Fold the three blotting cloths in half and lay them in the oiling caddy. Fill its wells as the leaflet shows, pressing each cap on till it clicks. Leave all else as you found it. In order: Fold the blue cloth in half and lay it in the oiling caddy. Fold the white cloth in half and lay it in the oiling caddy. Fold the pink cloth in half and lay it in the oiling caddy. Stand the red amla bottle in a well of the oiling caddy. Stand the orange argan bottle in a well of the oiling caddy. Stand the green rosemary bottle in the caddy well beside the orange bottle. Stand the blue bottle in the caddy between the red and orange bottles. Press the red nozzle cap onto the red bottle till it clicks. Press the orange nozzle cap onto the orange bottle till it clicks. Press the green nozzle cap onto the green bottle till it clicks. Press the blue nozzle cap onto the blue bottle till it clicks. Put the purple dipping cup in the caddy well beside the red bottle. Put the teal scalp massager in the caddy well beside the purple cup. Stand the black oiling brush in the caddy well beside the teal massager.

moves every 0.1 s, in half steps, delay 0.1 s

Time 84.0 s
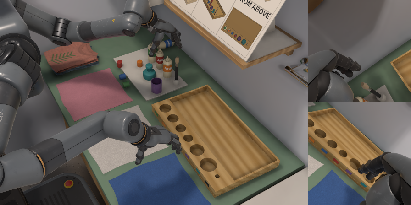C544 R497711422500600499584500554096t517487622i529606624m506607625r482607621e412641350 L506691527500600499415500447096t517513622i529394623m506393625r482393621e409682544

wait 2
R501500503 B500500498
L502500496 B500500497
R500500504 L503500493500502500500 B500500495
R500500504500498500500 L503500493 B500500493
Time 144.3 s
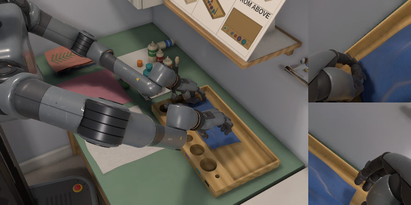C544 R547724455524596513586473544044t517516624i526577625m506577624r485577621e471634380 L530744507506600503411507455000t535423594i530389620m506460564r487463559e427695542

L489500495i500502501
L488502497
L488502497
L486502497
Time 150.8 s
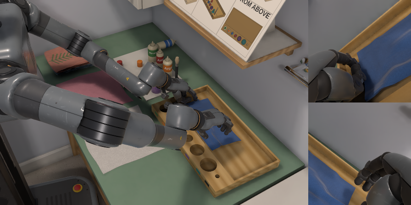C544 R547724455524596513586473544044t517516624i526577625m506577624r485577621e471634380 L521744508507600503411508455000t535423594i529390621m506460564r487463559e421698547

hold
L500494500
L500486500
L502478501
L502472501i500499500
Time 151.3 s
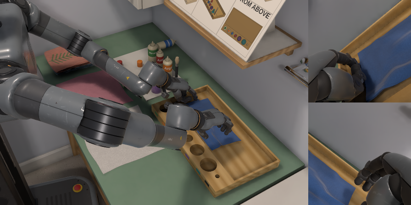C544 R547724455524596513586473544044t517516624i526577625m506577624r485577621e471634380 L521743508506600503411507455000t535423594i529391621m506460564r487463559e421698547

L506474500499500502500
L513478499498500504500
L523480501498500504500
L534482501498500504500
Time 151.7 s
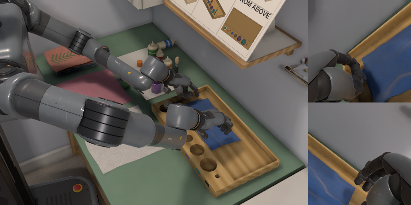C544 R547724455524596513586473544044t517516624i526577625m506577624r485577621e471634380 L523738508505600503411506454000t535423594i530390621m506460564r487463559e423696547

L545486501496500505500
L552488504e540468477
L552492504499500502500e538468477
L546494504499500502500
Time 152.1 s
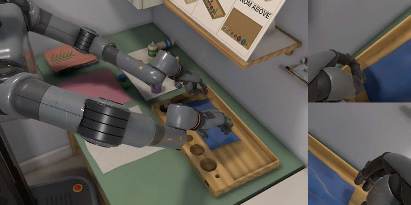C544 R547724455524596513586473544044t517516624i526577625m506577624r485577621e471633380 L532735509502600501411502455000t535423594i530390621m506460564r487463559e430691543

L537496500
L527498503500500500500
L514500502
hold
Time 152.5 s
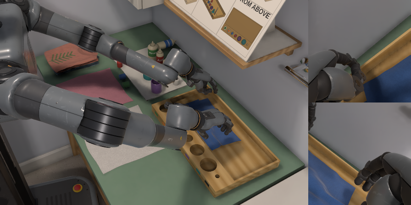C544 R547724455524596513586473544044t517516624i526577625m506577624r485577621e471634380 L540734509500600500411500455000t535423594i530390621m506460564r487463559e436685537

L500498500
hold
hold
Lt500507508i500501500m500501504r500500501
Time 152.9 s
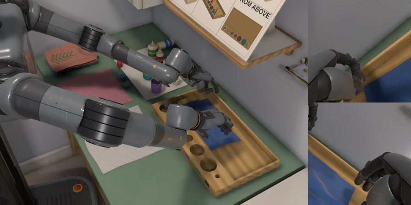C544 R547724455524596513586473544044t517516624i526577625m506577624r485577621e471634380 L541734509500600501411500455000t535423594i530390621m506460564r487463559e437685537

Lt497528524i500502502m500500522r501503514
Lt491557531i500503502m500473552r500490545
Lt486579521i500504502m500440555r497453560
Lt485559508r495435547
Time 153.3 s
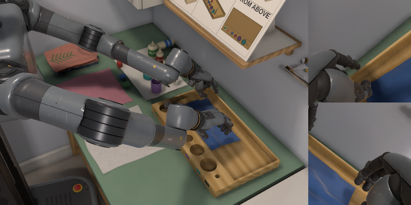C544 R547724455524596513586473544044t517516624i526577625m506577624r485577621e471634380 L541734509500600501411500455019t531458622i529392622m506453602r488464589e437685537

Lt489541497m500460511r495440519
Lm500479500r497468500
Lm500489499r499486498
hold
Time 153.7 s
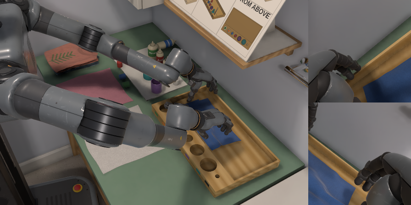C544 R547724455524596513586473544044t517516624i526577625m506577624r485577621e471634380 L541734509500600501411500455096t518511623i529394623m506397625r482397622e437685537

L500500500499500502500t499498501i499508502m500502500r500502499
L502500501497500503500t499492502i499514502m500509500r501509500
L503498499496500505500t499487502i498516502m500512500r501511500
L503498499t500487501i499512500m500511500r501512500
